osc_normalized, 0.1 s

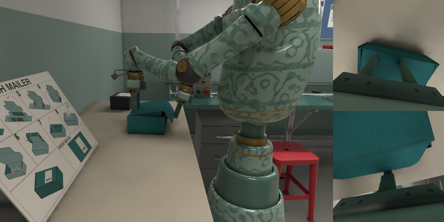R 317 -103 39, 30 -1 -95, -2 -100 1, 0. L 491 -46 93, 0 0 -100, -4 -100 0, 60. Base. Camera 334 938 361, 2 -96 -28, -100 -3 1

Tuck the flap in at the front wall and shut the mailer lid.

[0.012, -0.001, 0.044, 0.002, -0.012, 0.001, 0.99, 0.006, 0.000, 0.011, 0.000, 0.000, 0.000, -0.09, 0.000, 0.000, 0.000]
